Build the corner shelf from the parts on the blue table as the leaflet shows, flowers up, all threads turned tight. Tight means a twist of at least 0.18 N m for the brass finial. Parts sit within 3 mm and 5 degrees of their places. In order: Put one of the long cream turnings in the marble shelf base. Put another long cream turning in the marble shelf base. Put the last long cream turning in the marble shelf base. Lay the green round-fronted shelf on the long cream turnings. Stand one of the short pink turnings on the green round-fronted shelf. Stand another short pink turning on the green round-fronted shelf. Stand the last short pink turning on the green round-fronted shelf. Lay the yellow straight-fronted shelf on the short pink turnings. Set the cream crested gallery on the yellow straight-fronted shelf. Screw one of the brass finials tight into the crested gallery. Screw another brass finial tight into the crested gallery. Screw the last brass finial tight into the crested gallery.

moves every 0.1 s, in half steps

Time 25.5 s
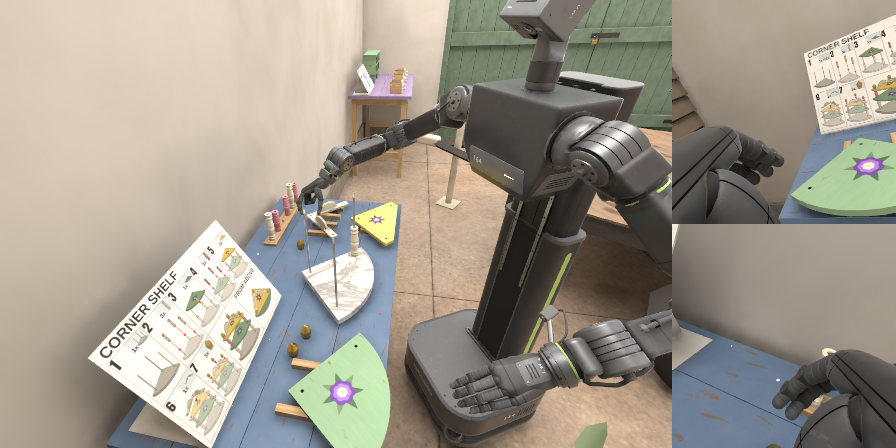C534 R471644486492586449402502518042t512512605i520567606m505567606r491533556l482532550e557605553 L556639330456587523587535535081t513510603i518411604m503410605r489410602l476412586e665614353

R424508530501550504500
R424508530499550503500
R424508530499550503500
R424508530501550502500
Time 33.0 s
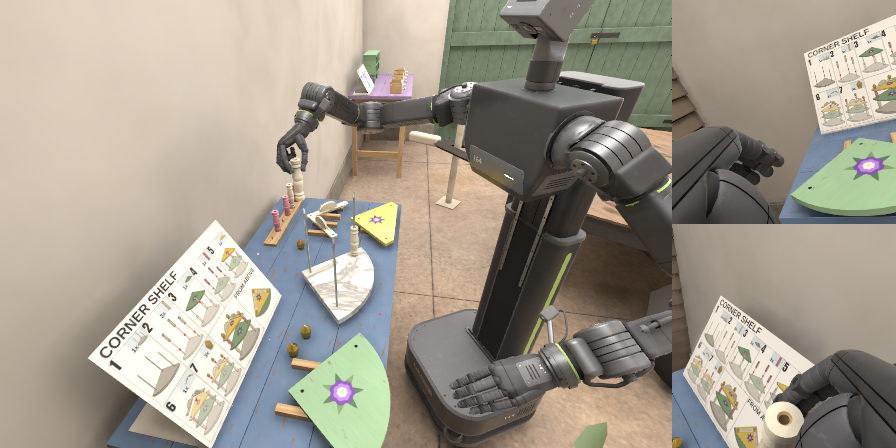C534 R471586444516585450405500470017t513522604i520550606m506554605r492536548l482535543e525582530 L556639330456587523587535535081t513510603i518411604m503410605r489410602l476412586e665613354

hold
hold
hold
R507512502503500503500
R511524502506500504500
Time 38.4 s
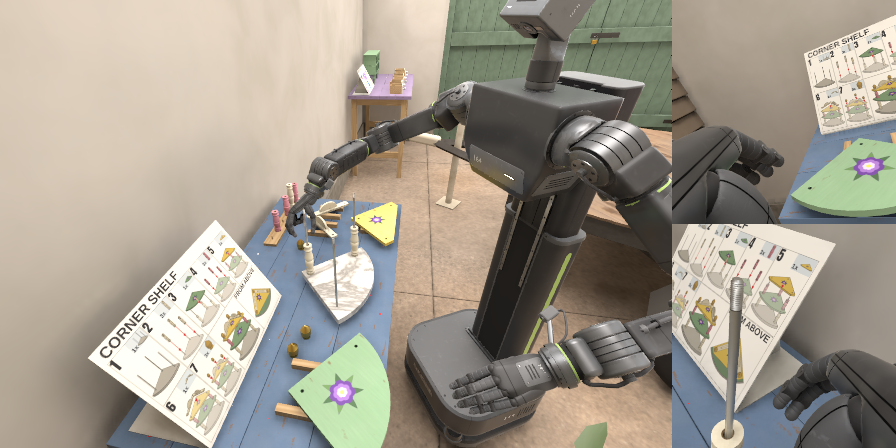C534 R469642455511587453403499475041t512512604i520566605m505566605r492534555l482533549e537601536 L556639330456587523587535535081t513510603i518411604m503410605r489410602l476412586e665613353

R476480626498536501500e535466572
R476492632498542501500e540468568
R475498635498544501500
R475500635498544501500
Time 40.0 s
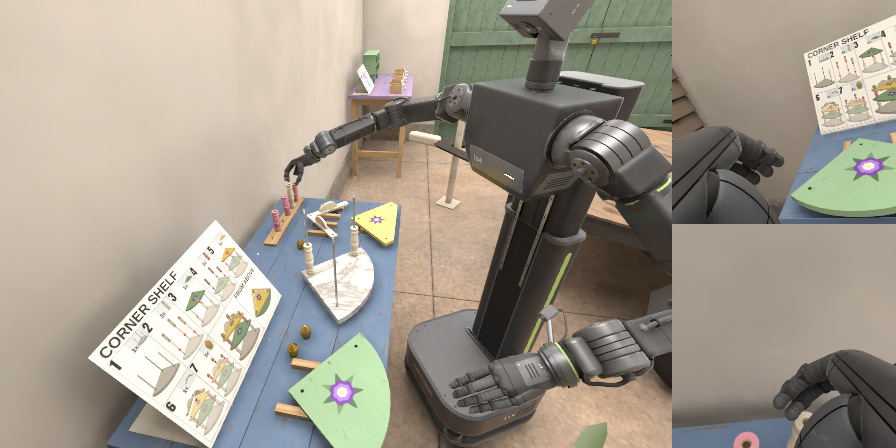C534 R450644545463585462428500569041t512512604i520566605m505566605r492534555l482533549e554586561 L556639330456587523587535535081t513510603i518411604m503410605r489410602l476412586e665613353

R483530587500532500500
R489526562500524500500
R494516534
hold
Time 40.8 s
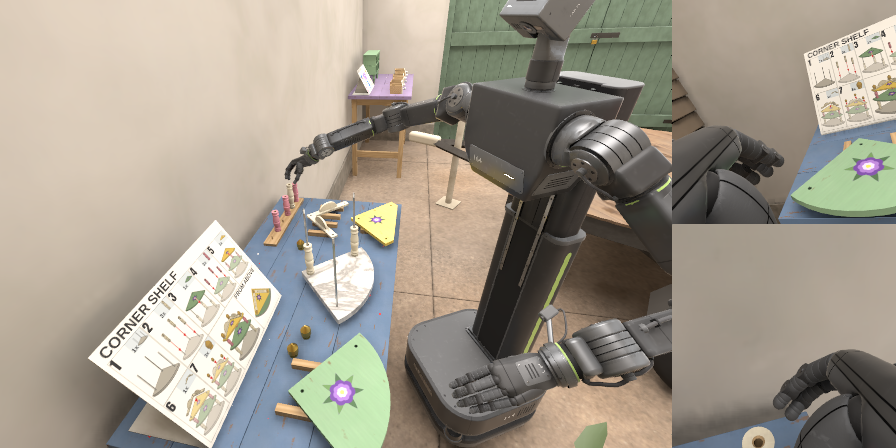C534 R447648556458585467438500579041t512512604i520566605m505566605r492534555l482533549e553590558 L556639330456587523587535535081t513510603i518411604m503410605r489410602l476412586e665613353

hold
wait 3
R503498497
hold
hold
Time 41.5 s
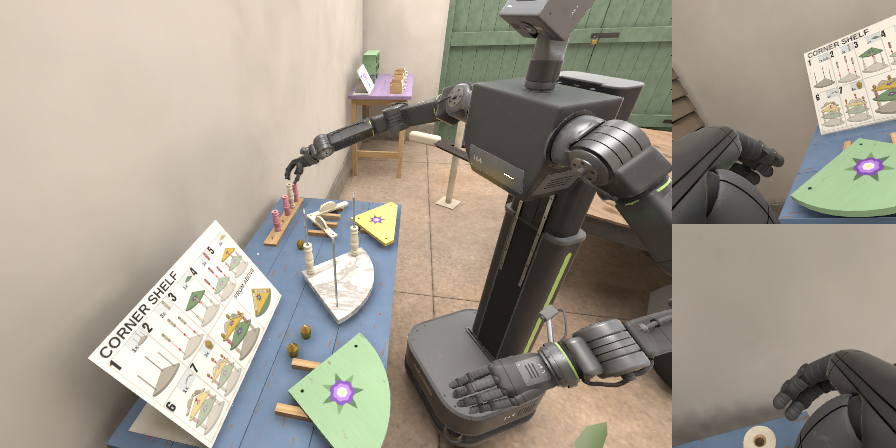C534 R447648556458585467438500579041t512512604i520566605m505566605r492534555l482533549e553590558 L556639330456587523587535535081t513510603i518411604m503410605r489410602l476412586e665613353

hold
R499510498
R496522495
R493536492502500499500
R491542493
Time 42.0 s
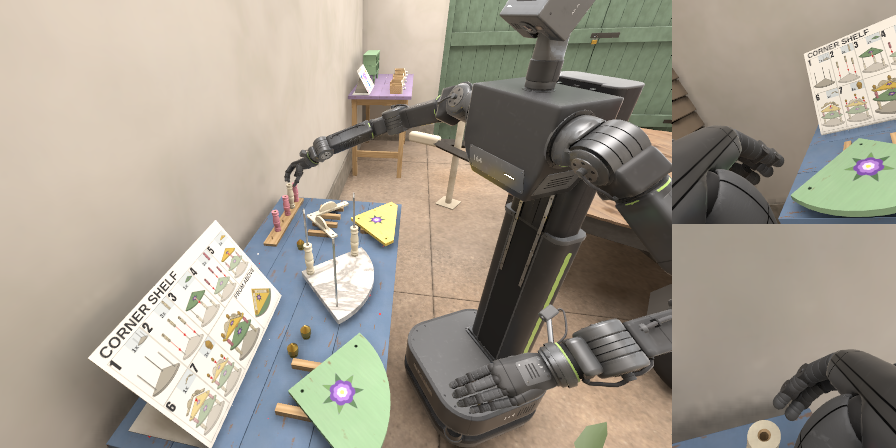C534 R447650555458585467438500579041t512512604i520566605m505566605r492534555l482533549e552592557 L556639330456587523587535535081t513510603i518411604m503410605r489410602l476412586e665613353

R493542492
R493534494
R498522494500500500500
hold
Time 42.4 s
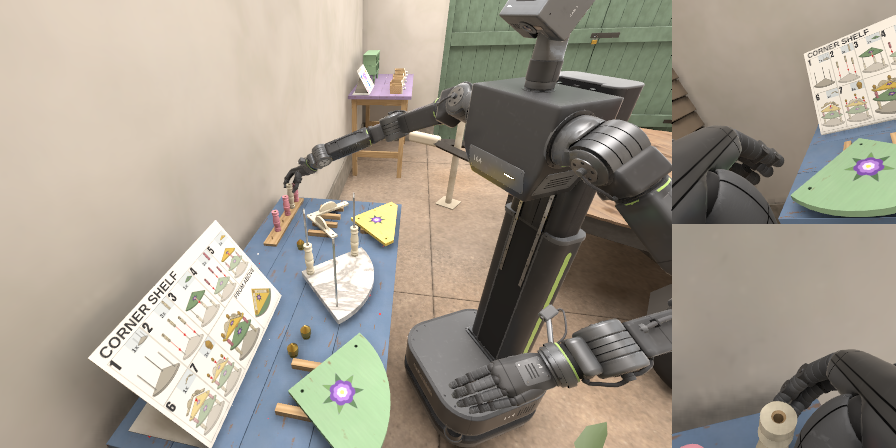C534 R445658554459585467438500578041t512512604i520566605m505566605r492534555l482533549e550597553 L556639330456587523587535535081t513510603i518411604m503410605r489410602l476412586e665613353

hold
Rt500503500i500498500m500497500
Rt500505500i500496500m500495500
Ri500496500m500495500
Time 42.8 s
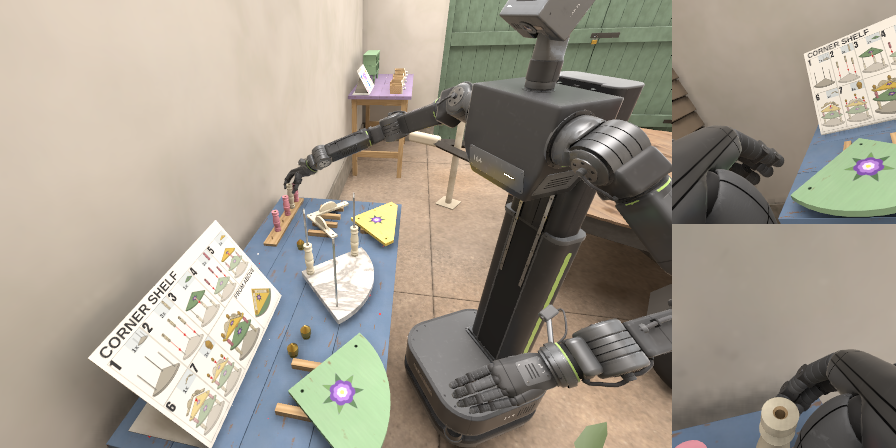C534 R445658554459585467438500579035t512515604i520564605m505563605r492534555l482533549e550597553 L556639330456587523587535535081t513510603i518411604m503410605r489410602l476412586e665613353

Rt500505500i500496500m500495500
Rt500504500i500496500m500495500
Rt500504500i500496500m500495500
Rt500504500i500496500m500495500
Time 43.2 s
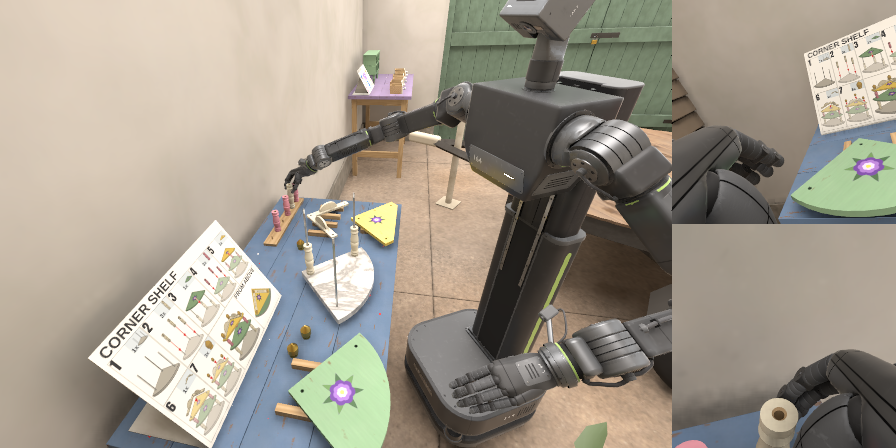C534 R445658554459585467438500579025t512520605i520559605m505557605r492534555l482533549e550597553 L556639330456587523587535535081t513510603i518411604m503410605r489410602l476412586e665613353

Rt500504500i500496500m500495500
Rt500504500i500496500m500495500
Rt500499500i500496500m500500499
Rt500499500i500496501m500501500
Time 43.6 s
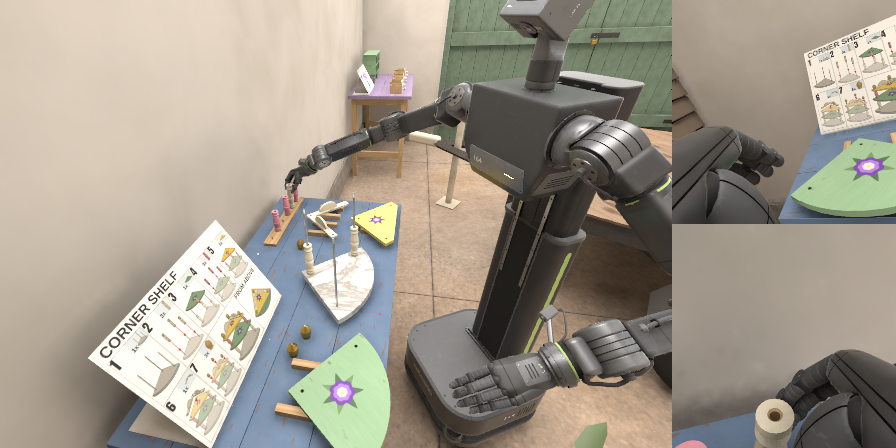C534 R445658554459585467438500579021t512521605i520555605m505555605r492534555l482533549e550597553 L556639330456587523587535535081t513510603i518411604m503410605r489410602l476412586e665613353

hold
Rt501505499i500500499m500498500
Rt501510498i500499499m500496499r500500499l501500499
Rt501510498i500498499r500500497l501500498
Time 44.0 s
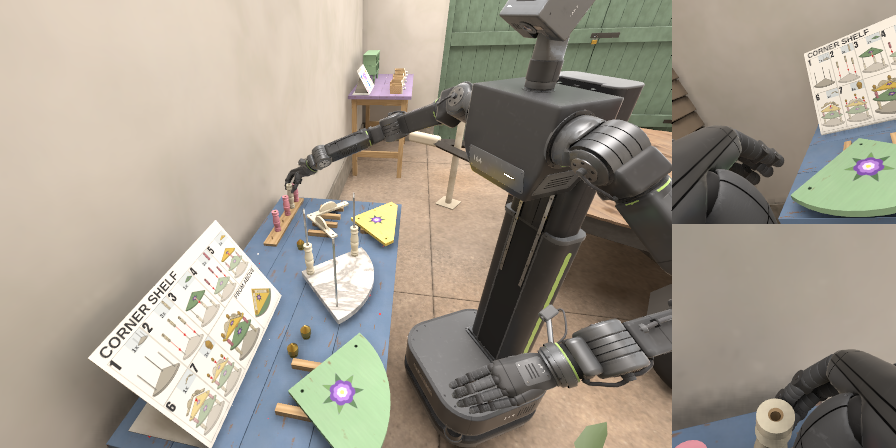C534 R445658554459585467438500579019t513523604i520555605m505554605r492534555l482533549e550597553 L556639330456587523587535535081t513510603i518411604m503410605r489410602l476412586e665613353

Ri499496499m500496498
Rt500505499i499496499m500497499l500500498
Rr500500498l500500498
Ri500497499
Rl500501499
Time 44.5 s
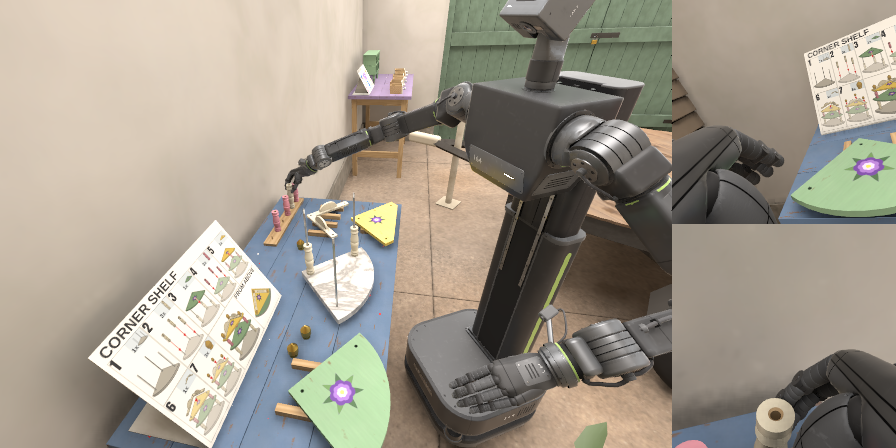C534 R445658554459585467438500579019t512523604i520555605m506554605r492534551l482533546e550597553 L556639330456587523587535535081t513510603i518411604m503410605r489410602l476412586e665613353

hold
R501488502r499501499
R501470502
R499444498
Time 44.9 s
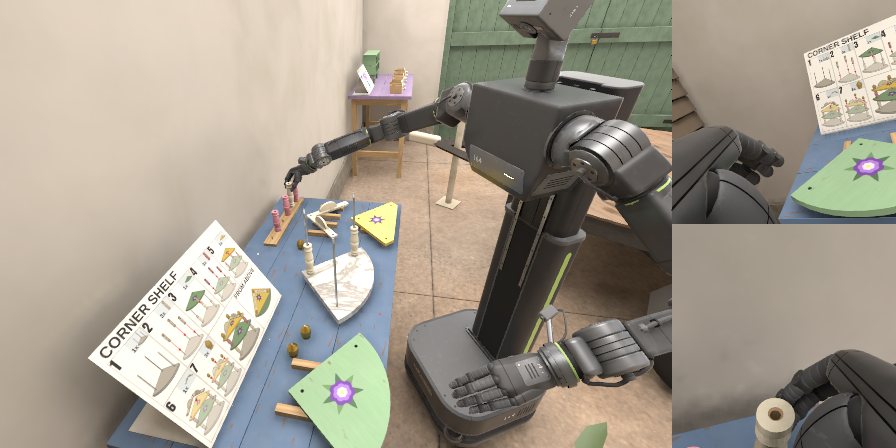C534 R445655554459585468438500579019t513523604i520555605m506554605r491535550l482534546e550596553 L556639330456587523587535535081t513510603i518411604m503410605r489410602l476412586e665613353

R497416492500498500500
R493394481500496500500
R484382469500492500500e494450519
R478376457500490500500t501507499m500496499l500500499
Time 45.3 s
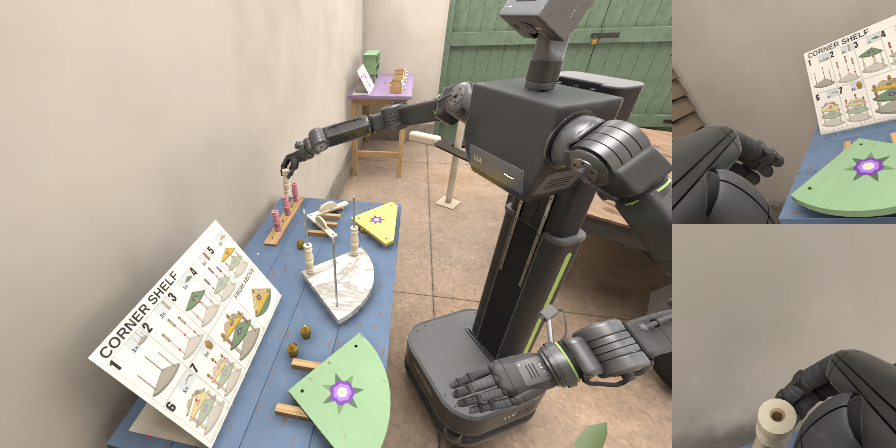C534 R443638551459585467436500577019t512523604i520555605m506554605r491535550l482534546e550589557 L556639330456587523587535535081t513510603i518411604m503410605r489410602l476412586e665613353

R474374452500488500500t501508498i499496499r500501499
R472374448500486500500r500501498
R472372446498486501500l500500499
R474374446498486501500m499496498
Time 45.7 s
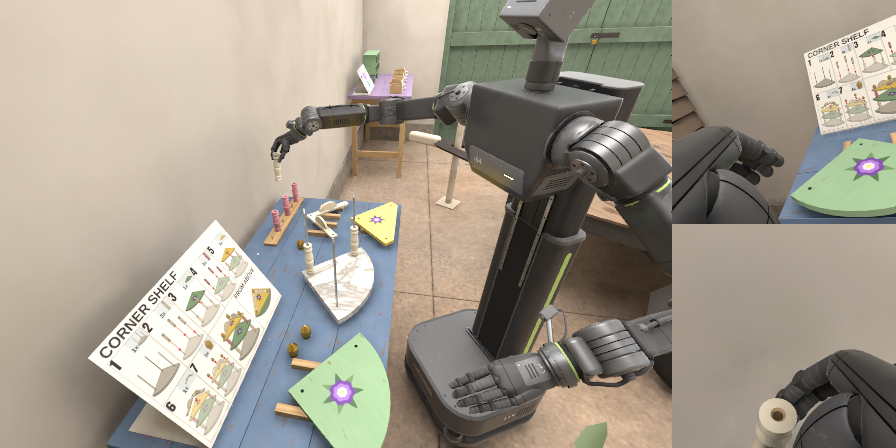C534 R439620543462585464431500573019t513523604i520555605m506554606r491536549l482534545e546584556 L556639330456587523587535535081t513510603i518411604m503410605r489410602l476412586e665614353

R475374443498486501500
R476378436500486500500
R480382429500486500500
R487388418500486500500
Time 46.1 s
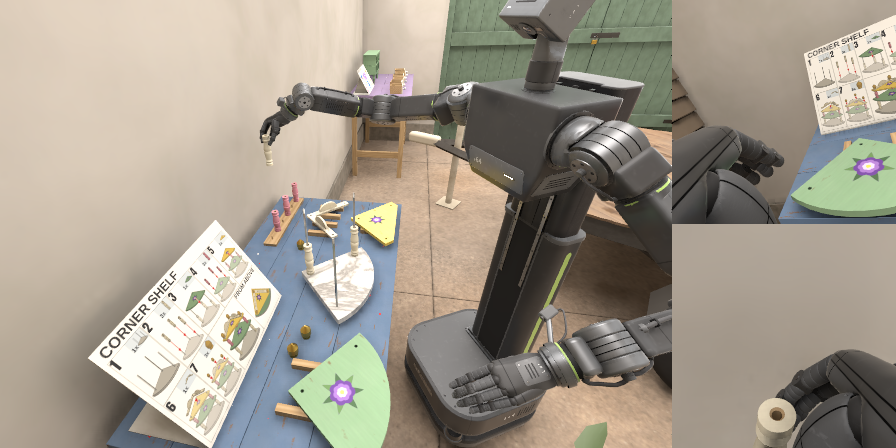C534 R434597531465585461425500566019t513523604i520555605m505554605r491536548l481534544e539581551 L556639330456587523587535535081t513510603i518411604m503410605r489410602l476412586e665614353

R494396408500486500500
R502408397500484500500e461474459
R510422388500484500500e468468465
R520438380498484501500e473464472
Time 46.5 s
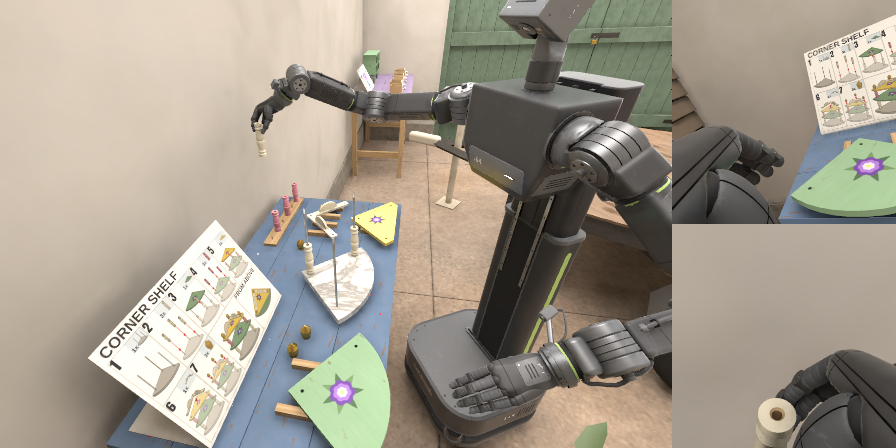C534 R434582513469585458419500559019t513523604i520555605m505554605r491536548l481534544e532576544 L556639330456587523587535535081t513510603i518411604m503410605r489410602l476412586e665614353

R526452375498486501500e482460481
R533468370498486501500e482460481
R540480370500486500500t500507499e486454484
R541490370500486500500e484456480
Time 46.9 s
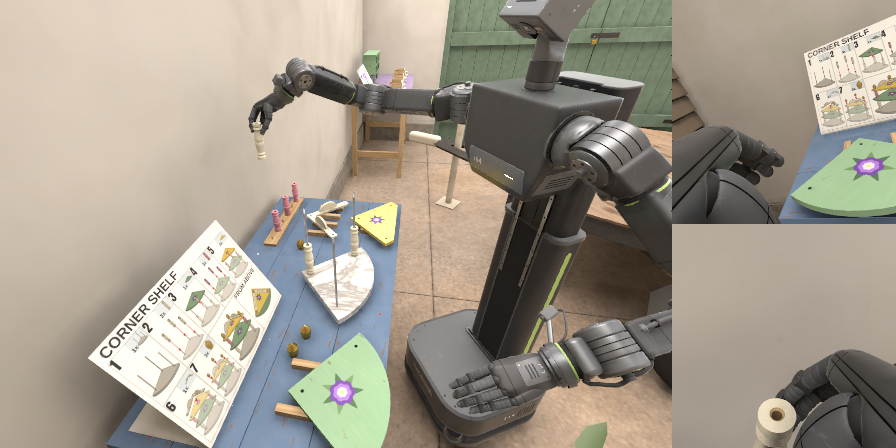C534 R439576491472585455415500553019t513523605i520554605m505554605r491536548l481534544e529569540 L556639330456587523587535535081t513510603i518411604m503410605r489410602l476412586e665613353

R544496371500486500500e482454475 Le497500499
R546498370500486500500e481456466
R546498370499486498500e478452459
R546498370497486499500e479454454
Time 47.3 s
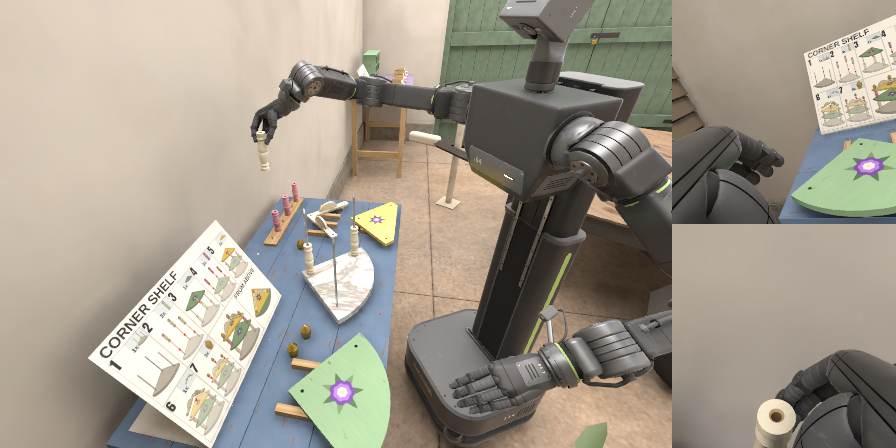C534 R446576471475585454412500547019t512522605i520554605m505554605r491536548l481534544e526562535 L556639330456587523587535535081t513510603i518411604m503410605r489410602l476412586e665614353

R546498370497486499500e478452446
R549500373500486500500e477456438
R552500374500486500500e481456437
R556502375500486500500e481460430
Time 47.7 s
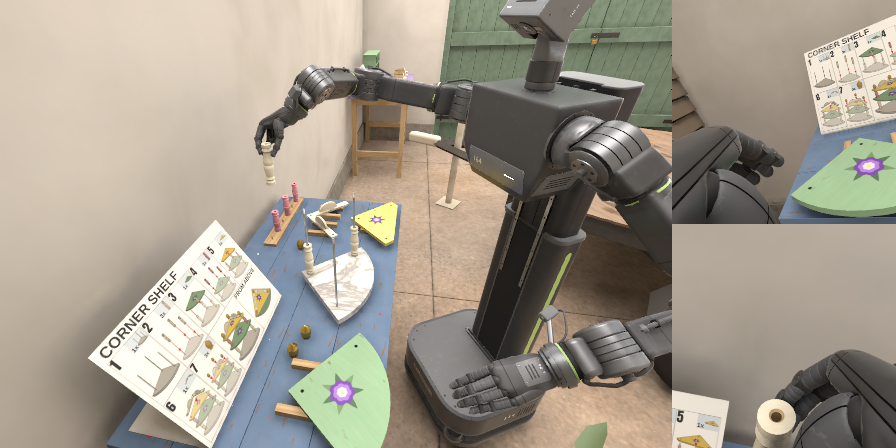C534 R455576446480585452408500538019t512522605i520554605m505554605r491536548l481534544e522554526 L556639330456587523587535535081t513510603i518411604m503410605r489410602l476412586e665614353

R561506377500486500500t499507498m500497499e484462429
R570510383500486500500t499506498e487470430
R576514389500486500500i500497499l501500500e492466433
R587516400498486501500r500500501l501500501e496470442
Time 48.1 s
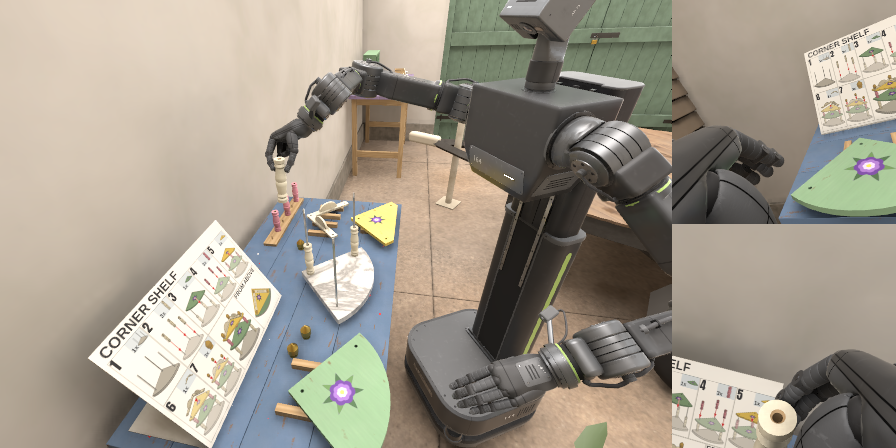C534 R466579425484585450405500531019t511522604i520554605m505554605r491536548l482534544e520548514 L556639330456587523587535536081t513510603i518411604m503410605r489410602l476412586e665614353

R600524414497486499500t501506499e501464451
R609528430499486498500e504466458
R610530445499488498500e507462461
R597528458500490500500t501507498i499497499e506470466
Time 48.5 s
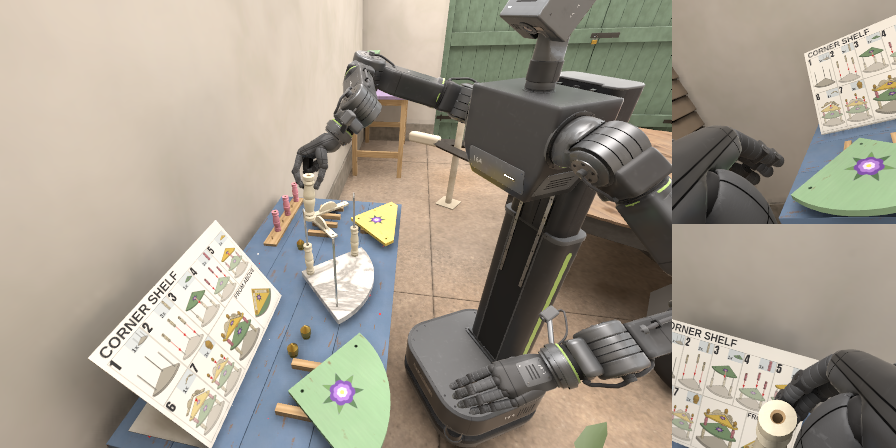C534 R484583413487585449403500524019t512522604i520554605m505554605r491536550l482534545e520541506 L556639330456587523587535535081t513510603i518411604m503410605r489410602l476412586e665614353

R576524470500492500500t501508498i499496499r500500499l500500499e506476470
R551516481500494500500e505482479
R527508492t501505499i500497499
hold
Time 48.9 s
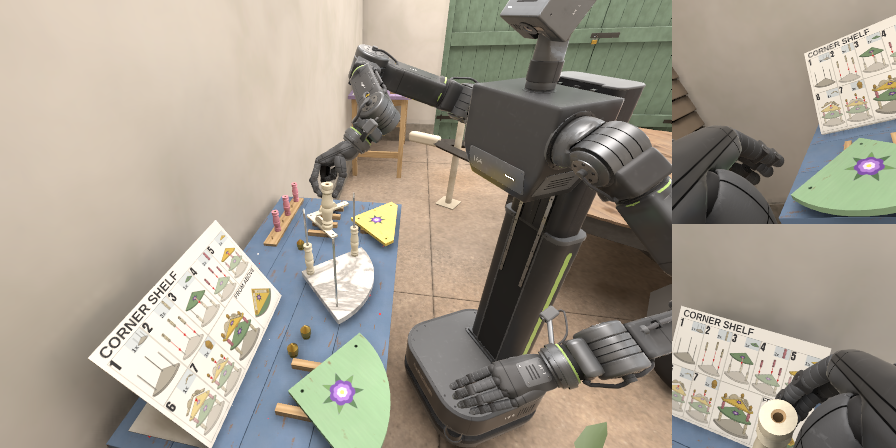C534 R492586409489585448402500521019t512522604i520554605m505554605r491535549l482534544e521538502 L556639330456587523587535536081t513510603i518411604m503410605r489410602l476412586e665614353

Rr500500501l500500501
Rm500498499
hold
hold
